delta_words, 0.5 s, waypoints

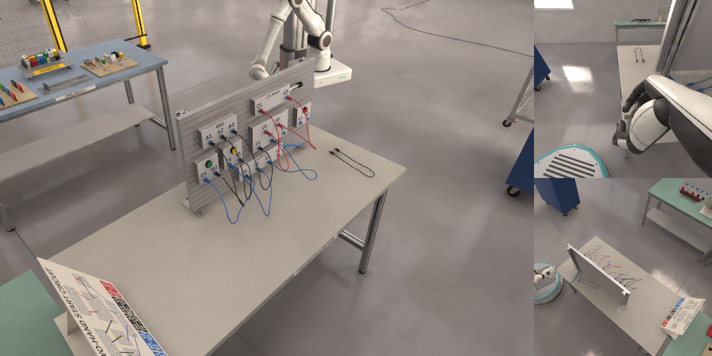R 154 1049 1940, 50 83 24, 43 0 -90, 10, tips 25 44 155, 25 90 157, 9 62 105, -14 57 94, -30 55 85. Base. Camera 1093, 0 63 78, 100 -1 0

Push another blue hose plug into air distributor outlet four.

R left 1 tipaway 0 close 1t500500500i500500500m500500500r500500500l500500499 B458363592
